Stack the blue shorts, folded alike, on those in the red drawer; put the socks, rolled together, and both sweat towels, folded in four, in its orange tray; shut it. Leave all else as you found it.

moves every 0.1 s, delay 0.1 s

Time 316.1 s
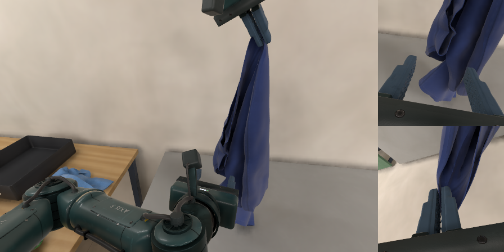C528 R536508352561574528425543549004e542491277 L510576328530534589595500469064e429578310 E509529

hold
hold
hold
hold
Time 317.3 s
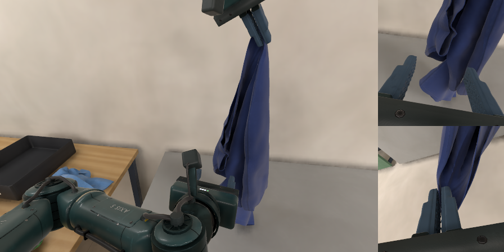C528 R536508352561574528425543549004e542491277 L510576328530534589595500469064e429578310 E509529

hold
hold
hold
hold
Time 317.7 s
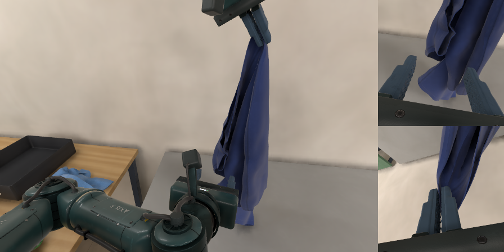C528 R536508352561574528425543549004e542491277 L510576328530534589595500469064e429578310 E509529

hold
hold
hold
hold
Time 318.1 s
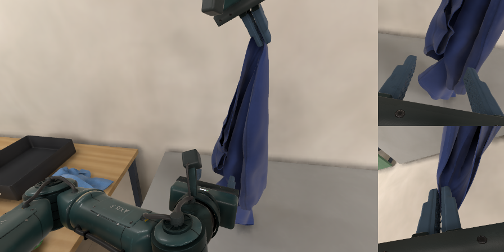C528 R536508352561574528425543549004e542491277 L510576328530534589595500469064e429578310 E509529

hold
hold
hold
hold
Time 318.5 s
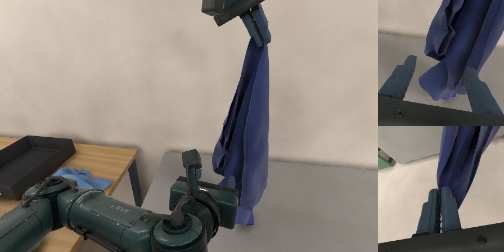C528 R536508352561574528425543549004e542491277 L510576328530534589595500469064e429578310 E509529

hold
hold
hold
hold
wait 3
